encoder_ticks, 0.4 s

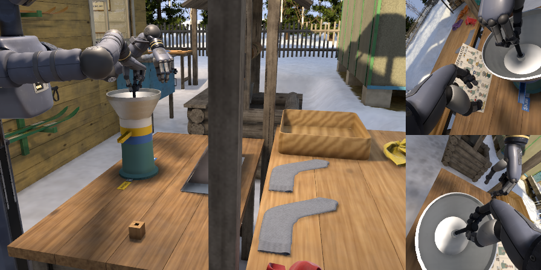R joints 93 10 -80 104 72 -70 41, 433 142 371, 0 1 -100, 54 84 1, 14, tips 15 32 124, 24 60 125, 7 62 125, -10 43 56, -22 42 51. L joints 59 50 -27 95 88 -95 -30, 540 281 385, 5 3 -100, -45 89 0, 34, tips 15 -22 124, 23 -72 126, 6 -71 125, -10 -40 66, -21 -40 59. Torso joints 730. Base. Camera 669 -1314 614, 3 96 -29, 100 -3 -1
3108,2158,1140,3235,2871,1249,2509,14,15,32,124,24,60,125,7,62,125,-10,43,56,-22,42,51,2724,2618,1744,3132,3054,963,1709,34,15,-22,124,23,-72,126,6,-71,125,-10,-40,66,-21,-40,59,730,0,0,2048

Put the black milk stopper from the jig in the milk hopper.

3096,2162,1131,3241,2856,1256,2514,0,17,48,120,22,51,122,7,55,122,-10,43,55,-21,42,51,2724,2618,1744,3132,3054,963,1709,34,15,-22,124,23,-72,126,6,-71,125,-10,-40,65,-21,-40,59,730,0,0,2048
